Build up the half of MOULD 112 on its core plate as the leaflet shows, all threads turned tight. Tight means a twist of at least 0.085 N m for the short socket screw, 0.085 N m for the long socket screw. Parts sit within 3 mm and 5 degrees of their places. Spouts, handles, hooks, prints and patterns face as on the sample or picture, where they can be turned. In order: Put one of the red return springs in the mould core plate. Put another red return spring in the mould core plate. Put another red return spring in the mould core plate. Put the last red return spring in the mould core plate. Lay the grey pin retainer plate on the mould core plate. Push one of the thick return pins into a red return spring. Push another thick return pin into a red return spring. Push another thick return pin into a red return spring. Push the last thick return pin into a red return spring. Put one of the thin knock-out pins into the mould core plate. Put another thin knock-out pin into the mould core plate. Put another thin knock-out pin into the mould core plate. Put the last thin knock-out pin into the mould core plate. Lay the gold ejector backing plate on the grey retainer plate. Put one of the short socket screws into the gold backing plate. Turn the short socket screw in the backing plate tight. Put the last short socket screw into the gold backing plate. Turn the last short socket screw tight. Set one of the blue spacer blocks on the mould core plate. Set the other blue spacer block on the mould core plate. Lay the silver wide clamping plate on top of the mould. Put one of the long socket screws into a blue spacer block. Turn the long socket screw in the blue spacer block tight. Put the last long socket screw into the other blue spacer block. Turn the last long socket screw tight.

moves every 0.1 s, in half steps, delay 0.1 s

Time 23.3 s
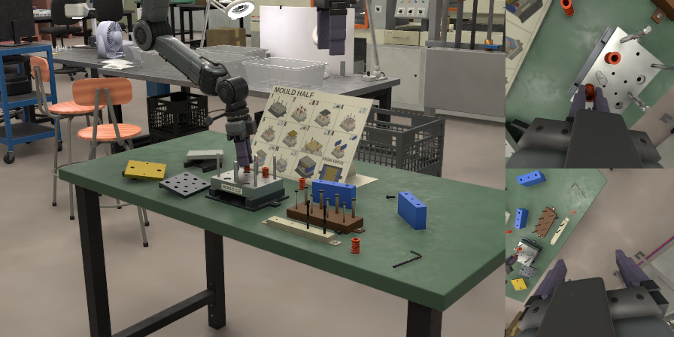C517 R537539574500600500511500401094e477439544 L492635709515599494466500406018e421545767

L500510500
L498508500502500502500
L496504502502500504500
L498504500505500511500
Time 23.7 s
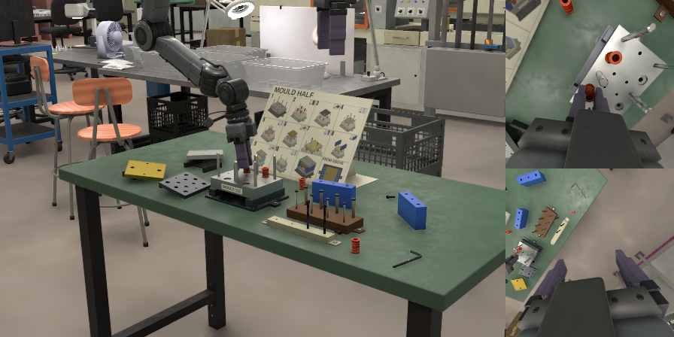C517 R537539574500600500511500401094e477439544 L492636709514599495466500406018e422546766

L502506500506500519500
L504504498506500519500
L502502498506500515500
hold
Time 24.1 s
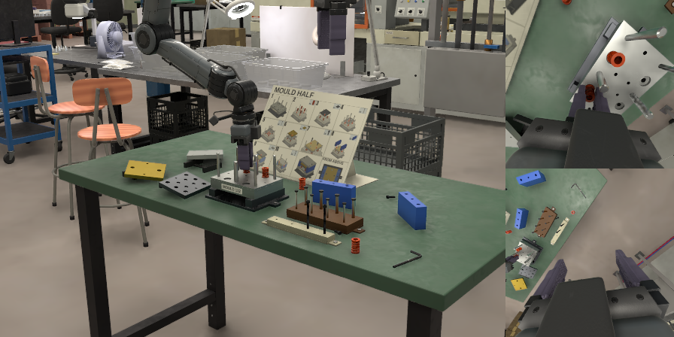C517 R537539574500600500511500401094e477439544 L492637709502600499466500406018e423548760

hold
hold
hold
L500500500500500500510
L500500500500500500508
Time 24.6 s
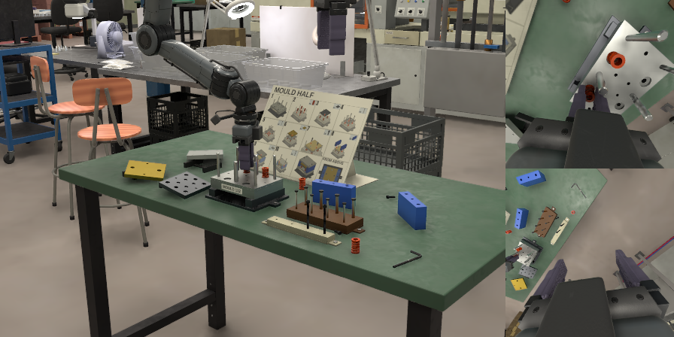C517 R537539574500600500511500401094e477439544 L492637709500600500466500406018e425548758

hold
hold
L500500500
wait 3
L500486500
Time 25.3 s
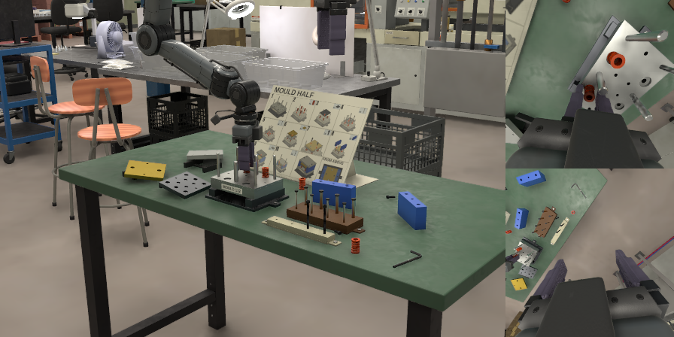C517 R537539574500600500511500401094e477439544 L492637709500600500466500406026e425548758

L500470500
L500448502
L500432500
L500442500
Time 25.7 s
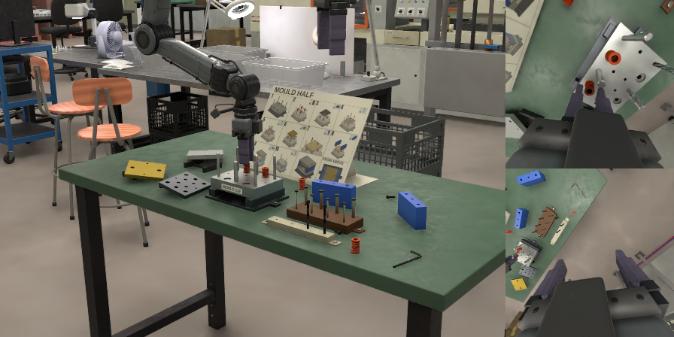C517 R537539574500600500512500401094e477439544 L492631709500600500466500406026e422547759

L500462500
L500482500
hold
hold
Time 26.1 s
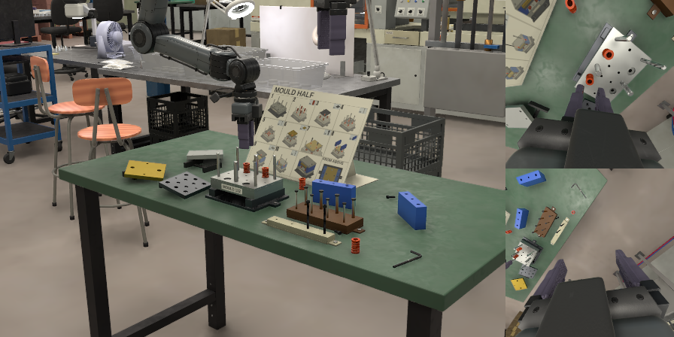C517 R537539574500600500511500401094e477439544 L492621709500600500466500406026e420547760

hold
B500499500
B506493499
B516482496
L506498497 B523474494
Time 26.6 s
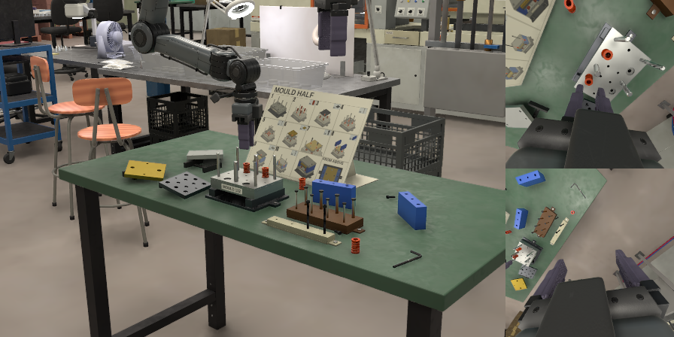C517 R538539572500600500511500401094e478439543 L493622707500600500466500406026e421547759

B523473494
B517480496
hold
hold
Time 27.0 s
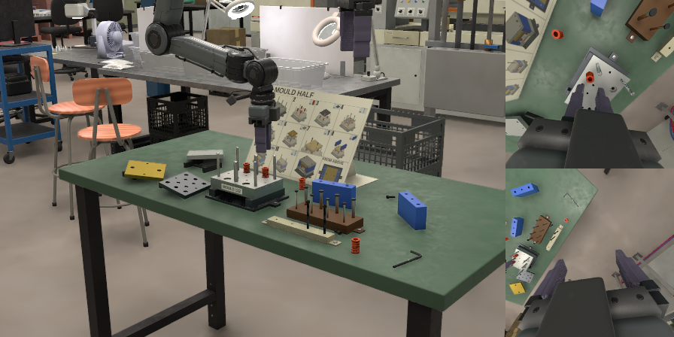C517 R547539561500600500510500400094e486439533 L505621696500600500464500407026e433547750

hold
hold
hold
hold
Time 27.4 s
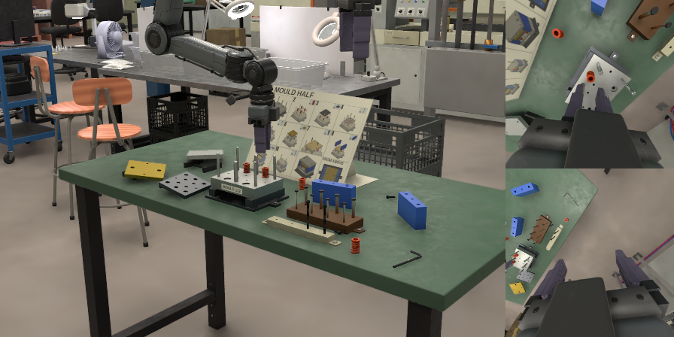C517 R546539562500600500510500400094e486439533 L504621697500600500464500407026e433547750

L500494500500496500512
L504490502500488500500
L513494507500480500500
L525500512500472500500
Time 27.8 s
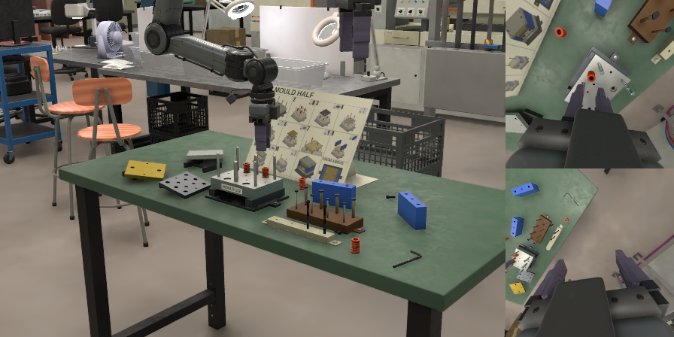C517 R546539562500600500510500400094e486439533 L504620698500600500470500405026e432547749

L536510520500466500500
L544520522500464500500
L546524525500462500500
L546522525500462500500
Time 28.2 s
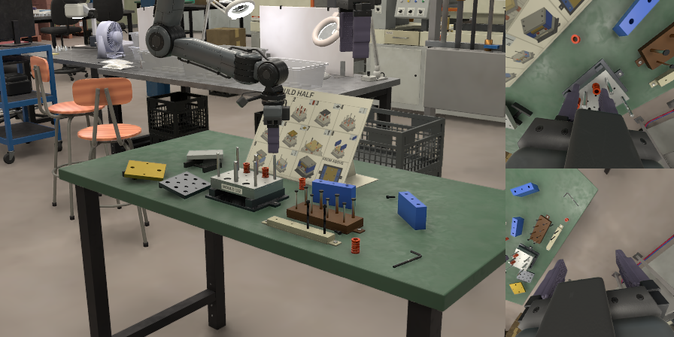C517 R546539562500600500510500400094e486439533 L513623702500600500496500400038e434548744

L544522524500462500500
L544522524500462498500
L546524525500464498500
L544524524500464500500
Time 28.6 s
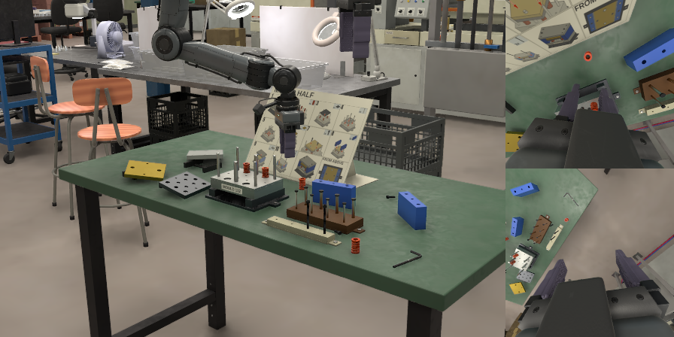C517 R546539562500600500510500400094e486439533 L523628707500600500525500403038e439550737

L540526522500462500500
L532532517500462500500
L523536512500466500500
L513536507502468500500
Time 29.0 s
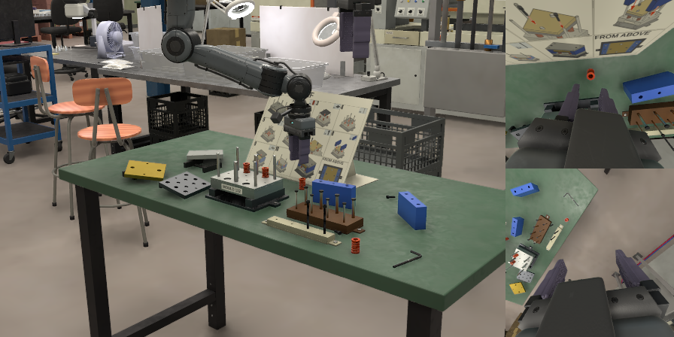C517 R546539562500600500510500400094e486439533 L531635712500600500552500414038e447551731

L506528505502476498500
L502520502500486498500
hold
hold
